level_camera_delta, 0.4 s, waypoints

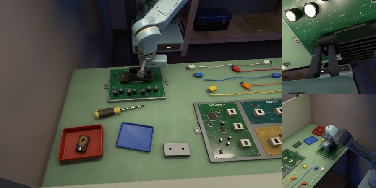R 11 518 510, 0 100 0, -100 0 4, 15. Camera 570, -2 79 61, 100 3 0

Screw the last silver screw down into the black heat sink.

R502500495500399500500
